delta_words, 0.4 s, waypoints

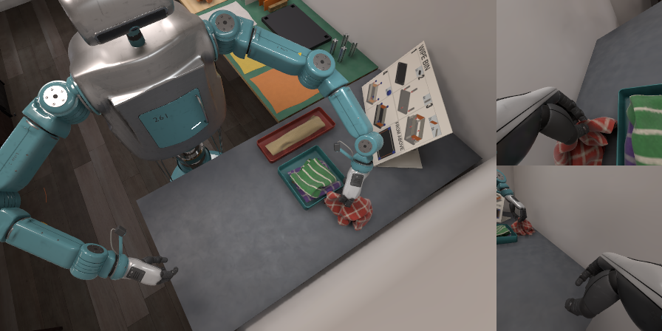R -281 859 88, 32 90 29, 80 -9 -59, 17, tips 15 24 124, 15 69 125, 7 43 74. L 292 917 318, -1 100 -2, 24 2 97, 0, tips 16 -41 123, 21 -55 125, 5 -54 124. Base. Camera 1781, -4 90 44, 100 5 0

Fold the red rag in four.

R right 0 close 1t501499500i500500500m500500500 L right 2 up 20 near 4 tipnear 1 ccw 4t502479491i498515493m500505497 B500500500
